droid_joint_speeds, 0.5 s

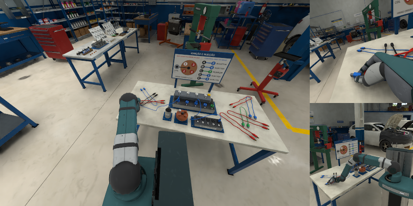R joints 78 75 75 -33 68, 250 -734 814, 67 -49 -56, -59 -81 0, 0, tips 15 36 125, 16 57 126, 7 44 63. Torso joints 673. Base. Head -85 45. Camera -53 92 1628, 6 -71 -71, -100 -9 0

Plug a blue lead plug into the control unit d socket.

[0.00, -0.24, 0.18, 0.06, 0.00, 1.00, 0.000, 0.000, 0.000, 0.000, 0.000, 0.000, 0.000, 0.000, 0.000, 0.000, 0.000, 0.000, 0.000, 0.00, 0.00]
